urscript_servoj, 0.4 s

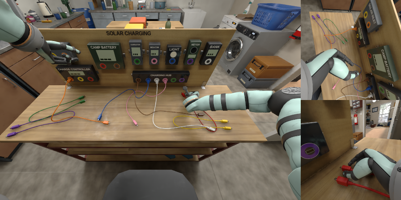R joints 80 55 -101 99 41 -89 -148, 615 -256 15, 75 24 -61, 30 -95 0, 10, tips 13 23 104, 13 56 105, 5 36 62. L joints 120 96 -88 121 -111 84 -29, 497 269 331, 71 -54 -45, 0 -64 77, 10, tips 13 -23 104, 13 -56 105, 5 -36 62. Torso joints 243. Base. Head 0 42. Camera 141 1 504, 65 0 -76, 0 -100 0
servoj([1.3922, 0.9626, -1.7627, 1.7343, 0.7191, -1.5467, -2.5833]) # right
rq_move(223) # right
set_thumb([0.013, 0.023, 0.104]) # right
set_index([0.013, 0.056, 0.105]) # right
set_middle([0.005, 0.036, 0.062]) # right
servoj([2.0979, 1.6764, -1.5436, 2.1199, -1.9365, 1.4733, -0.5142]) # left
rq_move(222) # left
set_thumb([0.013, -0.023, 0.104]) # left
set_index([0.013, -0.056, 0.105]) # left
set_middle([0.005, -0.036, 0.062]) # left
set_torso([0.243])
set_base([0.000, 0.000, 0.0000])
set_head([0.0006, 0.7410])

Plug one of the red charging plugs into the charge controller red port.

servoj([1.3911, 0.9605, -1.7629, 1.7332, 0.7185, -1.5488, -2.5814]) # right
rq_move(248) # right
set_thumb([0.013, 0.029, 0.105]) # right
set_index([0.013, 0.053, 0.106]) # right
rq_move(221) # left
set_index([0.013, -0.056, 0.106]) # left
set_base([0.000, 0.000, -0.0001])
